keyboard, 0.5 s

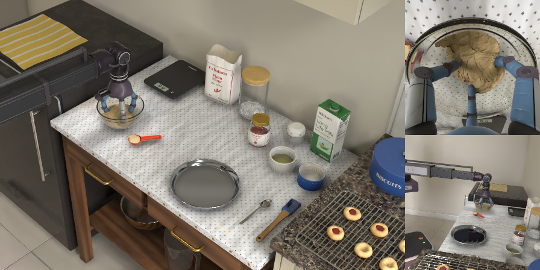R -239 1332 1697, 0 100 0, -24 0 97, 69, tips 0 -36 146, 45 25 146, -35 18 146. Camera 2146, 2 64 77, 100 -4 0

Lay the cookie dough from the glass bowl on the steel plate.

> r1 w1 x3 thumb 0 -10 3 index 2 2 3 middle -17 12 4
